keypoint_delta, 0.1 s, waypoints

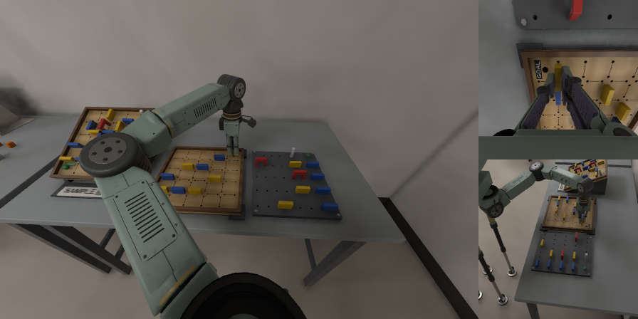R -24 421 529, 0 100 0, -6 0 -100, 11. Base. Camera 495, 0 67 74, 100 0 0

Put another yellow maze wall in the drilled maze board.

R500510500498501489499501511 B500501500
